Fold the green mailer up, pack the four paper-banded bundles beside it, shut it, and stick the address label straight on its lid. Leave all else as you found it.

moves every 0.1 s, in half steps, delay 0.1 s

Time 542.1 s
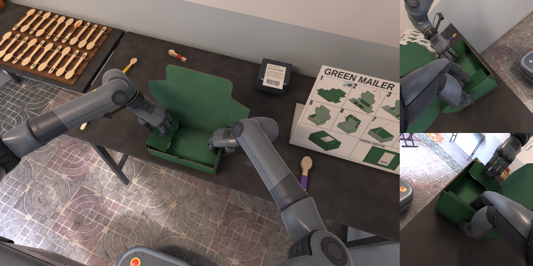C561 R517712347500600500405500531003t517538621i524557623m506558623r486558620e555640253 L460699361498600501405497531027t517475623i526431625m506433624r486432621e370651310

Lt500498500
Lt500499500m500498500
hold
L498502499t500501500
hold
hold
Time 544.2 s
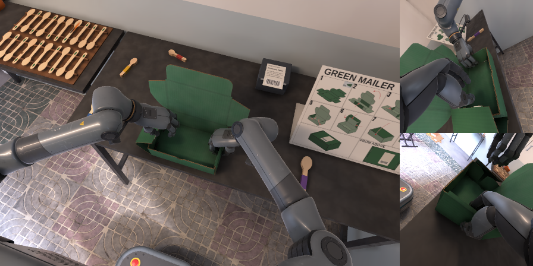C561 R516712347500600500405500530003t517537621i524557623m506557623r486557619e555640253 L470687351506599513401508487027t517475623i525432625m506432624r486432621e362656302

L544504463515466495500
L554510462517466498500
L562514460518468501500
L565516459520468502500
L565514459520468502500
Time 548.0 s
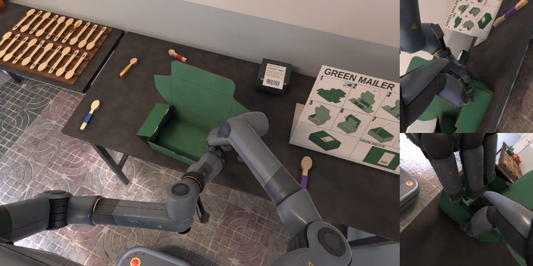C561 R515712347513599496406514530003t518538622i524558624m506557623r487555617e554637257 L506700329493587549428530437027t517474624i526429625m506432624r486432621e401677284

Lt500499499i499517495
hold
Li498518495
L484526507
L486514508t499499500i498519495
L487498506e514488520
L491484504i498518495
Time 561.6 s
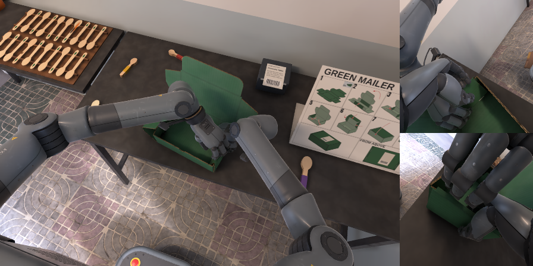C561 R520712352504600497413505549023t517527624i525567624m506567625r486566621e555638255 L507696340510599498423509564024t517473624i525433625m506433625r486432621e403640320

R505502491t505536484i498479493m500488496r501493498
R504502493502500501500t504528487i498481493m500490496r500493498
R503500495502500504500i498481493m500491497
R503502495t504524488i498481492m500490496r500494498
R503502495502500501500i498480492
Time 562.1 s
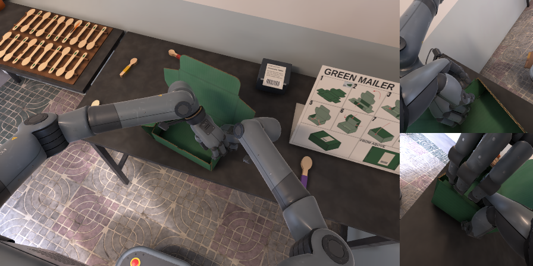C561 R521713351501600499412502548003t517541620i525561623m506561623r486561620e556639254 L507696340510599498423509564024t517473624i525433625m506433625r486432621e403640320

R503500495502500501500t504525488i498480492m500489496
R503500495502500501500
R503500495502500501500
hold
hold
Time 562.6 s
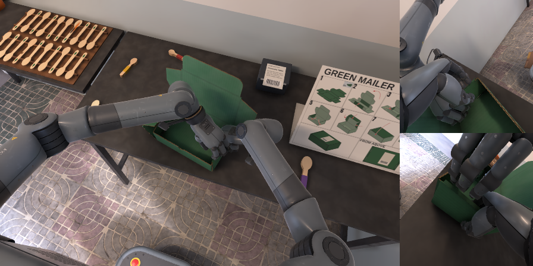C561 R521713351500600500412500548003t517541621i525560624m506560624r486560620e556640253 L507696340510599498423509564024t517473624i525433625m506433625r486432621e403640320

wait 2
R499500497499500497500
R498502496499500495500i498479491
R498504496499502495500
R499504497499502495500
R500506496497500494500
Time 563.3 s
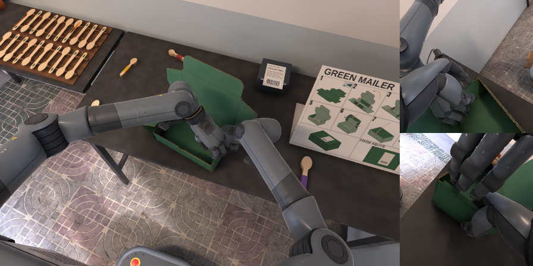C561 R521714351503600498412503548003t517540621i525560624m506560624r486559620e556639254 L507696340510599498423509564024t517473624i525433625m506433625r486432621e403640320

R500508496497500494500
hold
hold
L503508495500498500500
L507514492500496500500
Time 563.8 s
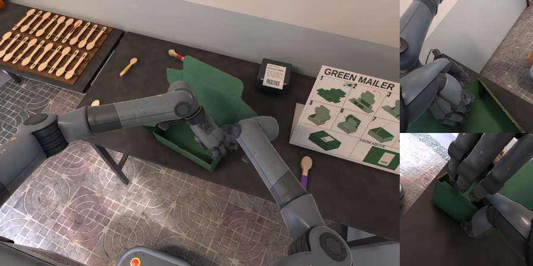C561 R521714351506600497412506548003t517540621i525560624m506560624r486559620e555639255 L507696340510599498423509564024t517473624i525433625m506433625r486432621e403640320

L504516493
L499514497
L498514499
L498514499
hold
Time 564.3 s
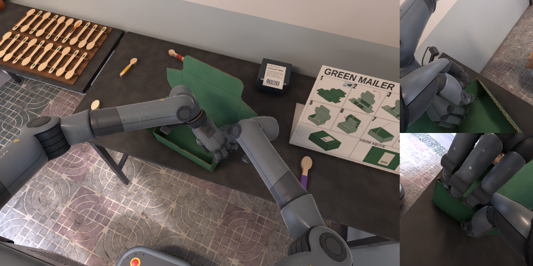C561 R521714351506600497412506548003t517540621i525560624m506560624r486559620e555639255 L508699339511599498422510562024t517473624i525433625m506433624r486432621e404642319

L496512500
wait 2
L495514501
L493516500
L492518502
L492520502
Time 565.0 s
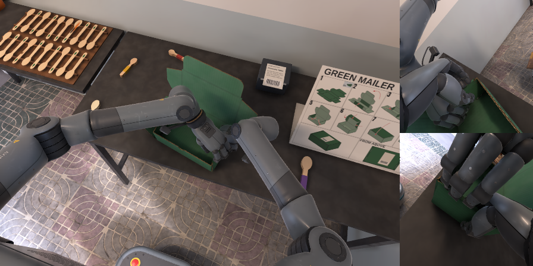C561 R521714351506600497412506548003t517540621i525560624m506560624r486559620e555639255 L508699339511599497423510562025t517473624i525433624m506432625r486432621e404642319

L490522501
L489524503
hold
Li500502501m500502500
Li500503500
Lm500503499
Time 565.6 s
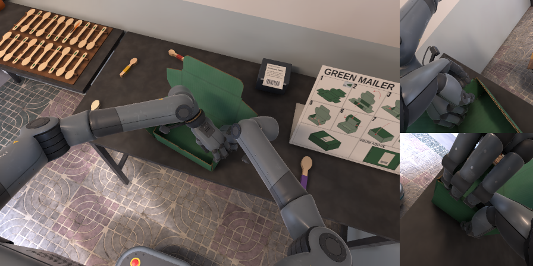C561 R521714351506600497412506548004t517539621i525560624m506560624r486559620e555639255 L508699339512599497422512562025t517473624i525432625m506432625r486432621e404643319

Rt504523490i499482492m500491496r500497500 Li500504500
Rt503517493i499485494m500493497r500498500 Lm500503499
Rt502513495i499487495m500494497 Lm500503499
Rt502511497i499489496m500495498r500497499 Li500504500
Rt502509497m500496498 Lm500504499
Rt502508498r500498500 Lm500504499
Rt501507498i499490496m500497499 Li500505500m500504498
Lm500504498
Rt501507498i500491497r500498499 Li500505499
Rt501506498 Lm500504498
Rm500498499
Rt501504499i500494498r500499500
Rt501502499i500496498m500499499 Lm500504499
R503506495t501501500i500497499m500500499
Rt501500500i500497499m500501500r500499500
R503504495i500498499
R503502495t500501500i500497500m500499501
Rm500499500
R503502495t499500500i500497500
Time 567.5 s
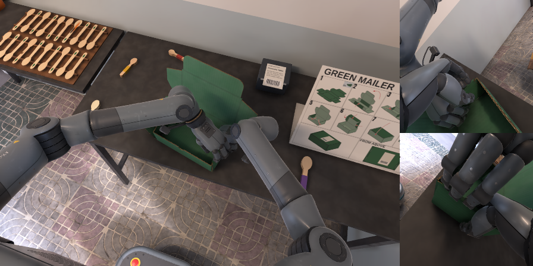C561 R521714351506600497412507548007t518537622i525561624m506561624r486559621e555639255 L508699339512599497423512562024t517473624i525433625m506433624r486432621e404643319

Rt500501500
R505502496m500499500 Lm500504500
Rt500502499r500499500
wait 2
R502502497t500501500i500498499
R501502498500500500500t500500501i500499500m500499500r500499500
Rt500499500i500501500m500501500r500501500
R499500497t500499500m500502500r500502500
R498500499501500503500t500498500i500502500m500503500r500503500 Lm500503498
Rt500497500i500502500
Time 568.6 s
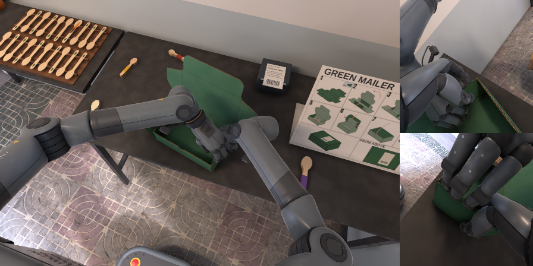C561 R521713351505600497412506548010t517536623i525563625m506563625r486561622e555639255 L508699339512599497423512562024t517474624i525433624m506433625r486432621e404643319

Rm500502500r500502500
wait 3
Ri500500499
hold
R500502500i500499499
R501504503i500499500
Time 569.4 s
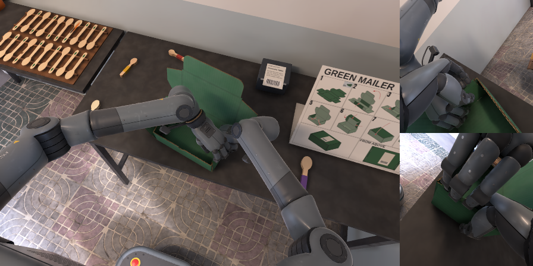C561 R521713351504600497412505548015t517534623i525566624m506565625r486564622e555639255 L508699339512599497423511562024t517474624i525433624m506433625r486432621e404643319

hold
Ri500499500 Li500504500
hold
hold
Rt500501501i500501500m500495500r501494499 L489506503t500503499i500501500m500500498r500497500e529488503
R501502498502502501500m500494500 L486490504504498505500i500500501m500499498e519482507
